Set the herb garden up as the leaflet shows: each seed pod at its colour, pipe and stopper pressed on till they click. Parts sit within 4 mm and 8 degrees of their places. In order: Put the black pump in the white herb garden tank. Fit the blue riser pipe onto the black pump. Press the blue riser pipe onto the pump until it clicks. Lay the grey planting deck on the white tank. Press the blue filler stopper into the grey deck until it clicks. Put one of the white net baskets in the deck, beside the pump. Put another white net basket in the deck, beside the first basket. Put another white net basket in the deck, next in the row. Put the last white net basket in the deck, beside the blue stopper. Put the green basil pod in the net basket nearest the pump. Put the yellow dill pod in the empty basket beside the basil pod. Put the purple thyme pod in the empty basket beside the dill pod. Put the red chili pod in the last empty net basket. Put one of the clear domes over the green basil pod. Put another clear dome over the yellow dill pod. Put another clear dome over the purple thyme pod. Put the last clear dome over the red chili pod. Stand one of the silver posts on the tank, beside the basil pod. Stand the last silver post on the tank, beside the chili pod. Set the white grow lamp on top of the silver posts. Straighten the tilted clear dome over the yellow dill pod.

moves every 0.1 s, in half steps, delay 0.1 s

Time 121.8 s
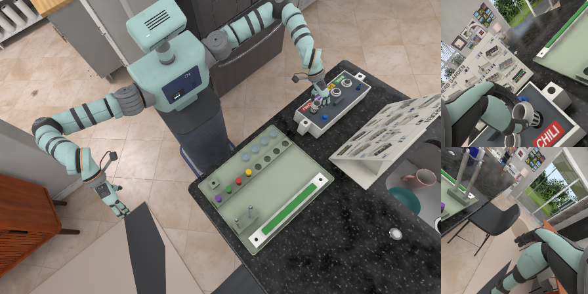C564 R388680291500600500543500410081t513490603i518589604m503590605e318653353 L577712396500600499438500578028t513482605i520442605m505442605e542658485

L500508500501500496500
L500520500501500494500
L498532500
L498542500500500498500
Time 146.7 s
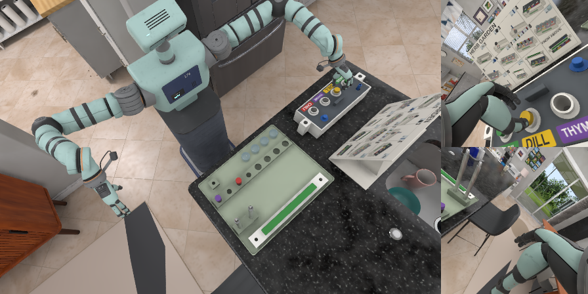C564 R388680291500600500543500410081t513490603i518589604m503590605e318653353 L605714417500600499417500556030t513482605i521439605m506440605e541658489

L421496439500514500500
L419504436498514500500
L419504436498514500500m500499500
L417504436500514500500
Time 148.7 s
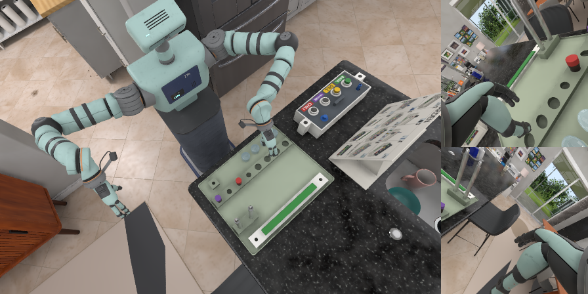C564 R388680291500600500543500410081t513490603i518589604m503590605e318653353 L517717344500600500455500589042t513488605i521434605m506433605e541662431

L419502440498514500500
L419504438498514500500
L421504437498514500500
L421504439498514500500
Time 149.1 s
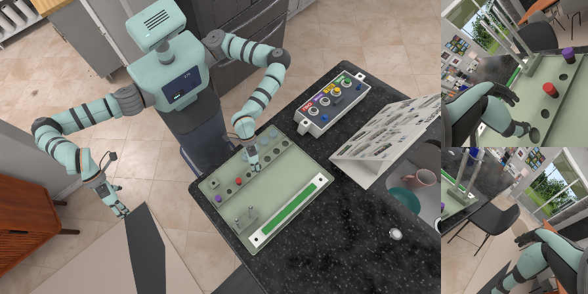C564 R388680291500600500543500410081t513490603i518589604m503590605e318653353 L499719329500600500465500594042t513488605i521434605m506433605e531665414

L419502440498514500500e433510437
L419502438498514500500
L421504437498514500500
L424502441498514500500
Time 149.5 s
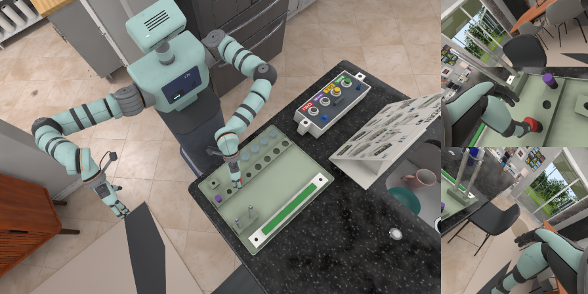C564 R388680291500600500543500410081t513490603i518589604m503590605e318653353 L481720315500600500475500597042t513488605i521434605m506433605e517667399

L431502445498512500500
L446500458498508500500
L465498473498506498500
L485498489
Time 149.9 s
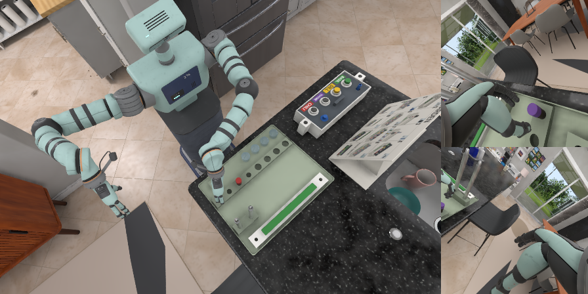C564 R388680291500600500543500410081t513490603i518589604m503590605e318653353 L465722302500600501484499599042t513488605i521434605m506433605e499672390

hold
L503496503
hold
hold
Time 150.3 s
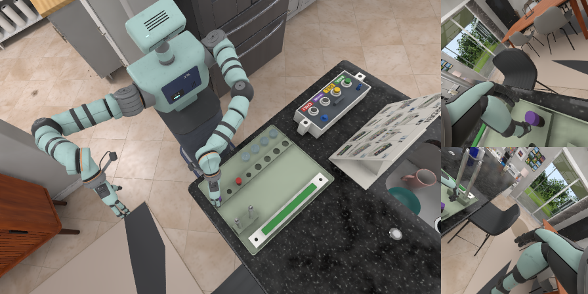C564 R388680291500600500543500410081t513490603i518589604m503590605e318653353 L463722300500600500485500599042t513488605i521434605m506433605e496672389

hold
hold
L503496505
L503496505
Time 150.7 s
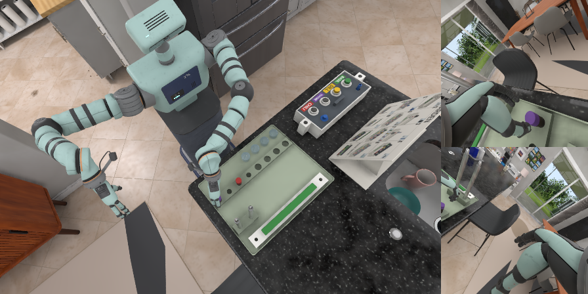C564 R388680291500600500543500410081t513490603i518589604m503590605e318653353 L463722300500600500485500599042t513488605i521434605m506433605e496672389

hold
hold
hold
L501512504t500495500i499505500m500505500
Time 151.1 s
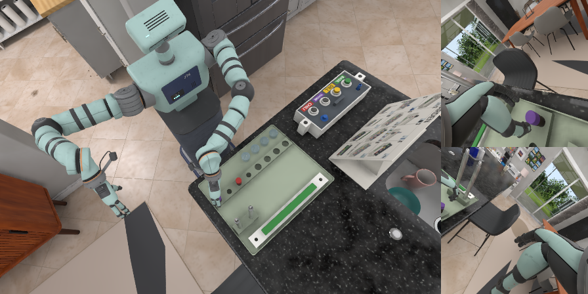C564 R388680291500600500543500410081t513490603i518589604m503590605e318653353 L463722300500600500485500599042t513488605i521434605m506433605e497672389

L501526504
L501532504500500502500t499495500i500505500m500505500
L501532504t499495500i500505500m500505500
L501526504t500496500i500505500m500505500
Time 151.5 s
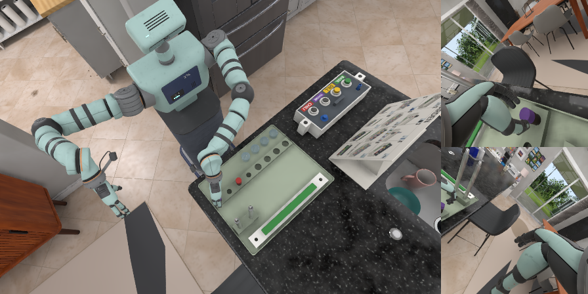C564 R388680291500600500543500410081t513490603i518589604m503590605e318653353 L463728300500600500485500599031t513483605i520439605m506439605e497675389

L501516504t500495500i500505500m500505500
L501506504t500495500i500505500m500505500
Lt500495500i500505500m500505500
Lt500500499i500500499m500503500
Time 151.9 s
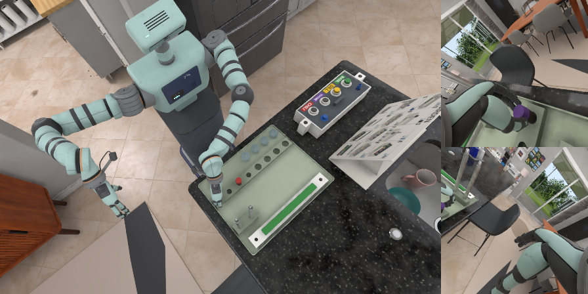C564 R388680291500600500543500410081t513490603i518589604m503590605e318653353 L463731300500600500485500599022t513479605i520444606m506444605e496678389

Lt501495498i500502499m500501499
Lt501490498i499504499m499503499
Lt501487497i499506499m499504498
hold
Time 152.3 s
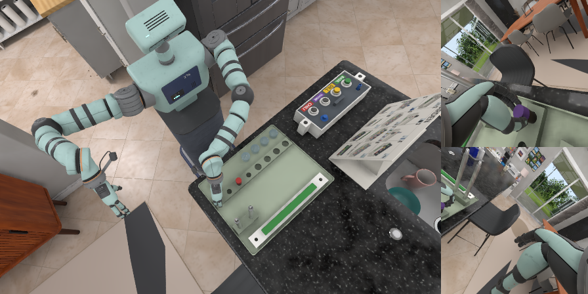C564 R388680291500600500543500410081t513490603i518589604m503590605e318653353 L463732300500600500485500599020t513478604i520445605m505445605e496678389

Li499507498m500505498
hold
L500492502
L499472504
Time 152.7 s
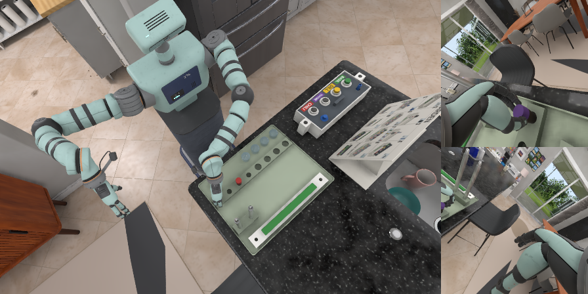C564 R388680291500600500543500410081t513490603i518589604m503590605e318653353 L463731300500600500485500599019t512477604i520445605m505445605e496678389

L501452506
L511438512e513462505
L524434524
L546444541500498500500
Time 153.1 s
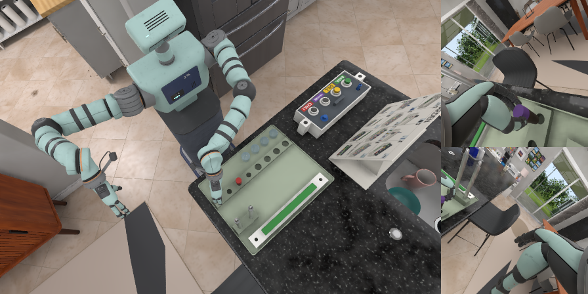C564 R388680291500600500543500410081t513490603i518589604m503590605e318653353 L465721302500600500485500599019t512477604i520445605m505445605e498673390

L568458557500496500500
L580468567500496500500
L583476570500496500500
L583482570502494502500
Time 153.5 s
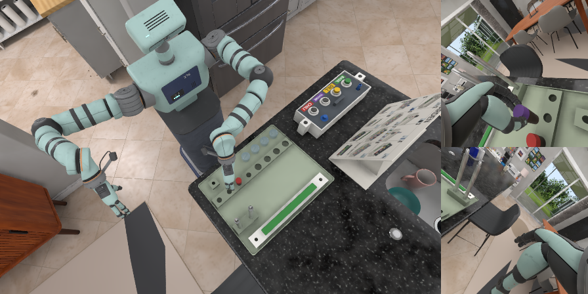C564 R388680291500600500543500410081t513490603i518589604m503590605e318653353 L480713314500600499483501599019t512477604i520445605m505445605e515666399

L583486570502494502500e567484563
L583488570502494500500
L583488570502494500500
L585488570
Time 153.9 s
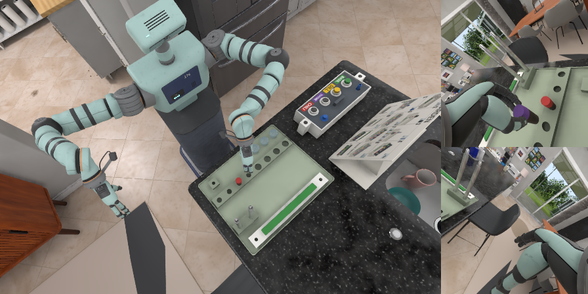C564 R388680291500600500543500410081t513490603i518589604m503590605e318653353 L498710329500600499479501598019t512477604i520445605m505445605e531662414

L585490570502496500500
L585490570502494500500
L585490570500494500500
L585490570500496500500
